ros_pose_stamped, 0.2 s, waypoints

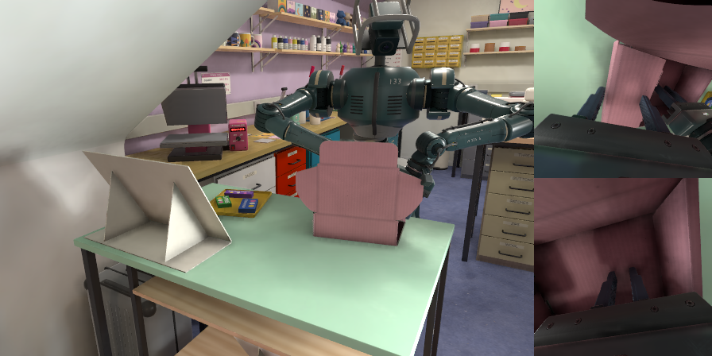R 440 -58 16, 18 0 -98, 1 -100 0, 23. L 442 99 79, 2 -36 -93, 3 -93 36, 61. Base. Camera 1531 104 484, -90 -34 -28, -34 94 -2
right_pose: {position: {x: 0.4395, y: -0.0583, z: 0.0163}, orientation: {x: 0.996, y: 0.003, z: 0.091, w: 0.000}}
right_gripper: {position: 0.0235}
left_pose: {position: {x: 0.4424, y: 0.0986, z: 0.0792}, orientation: {x: 0.983, y: 0.015, z: 0.010, w: 0.184}}
left_gripper: {position: 0.0615}
base: {forward: 0.0000, left: 0.0000, turn_left: 0.000}

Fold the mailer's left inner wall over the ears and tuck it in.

right_pose: {position: {x: 0.4395, y: -0.0583, z: 0.0064}, orientation: {x: 0.996, y: 0.003, z: 0.090, w: 0.000}}
left_pose: {position: {x: 0.4439, y: 0.0986, z: 0.0670}, orientation: {x: 0.989, y: 0.013, z: 0.067, w: 0.131}}
left_gripper: {position: 0.0420}
base: {forward: 0.0000, left: 0.0001, turn_left: 0.001}
